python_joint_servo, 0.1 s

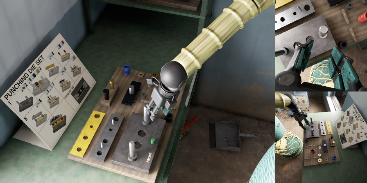R joints 159 30 40 126 -58 -61 -78, 576 -130 182, 23 -10 -97, -60 -79 -7, 48. Torso joints 494. Camera 354 596 1080, 27 -64 -72, -93 -37 -1
arm.servo_j([2.777, 0.520, 0.694, 2.205, -1.007, -1.061, -1.357])
arm.gripper.move(0.048)
torso.move(0.494)

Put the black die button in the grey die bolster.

arm.servo_j([2.791, 0.536, 0.658, 2.196, -0.965, -1.086, -1.262])
